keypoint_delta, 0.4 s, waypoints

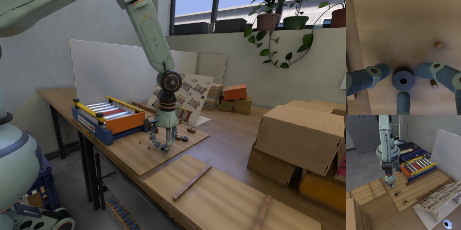R -12 328 549, -1 100 -1, -29 0 96, 39, tips 0 -27 146, 24 13 146, -24 14 147. Base. Camera 1108, 2 34 94, 100 -6 0

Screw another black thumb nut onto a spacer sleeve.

R500502500495501516505501485t500509500i493497500m508496500
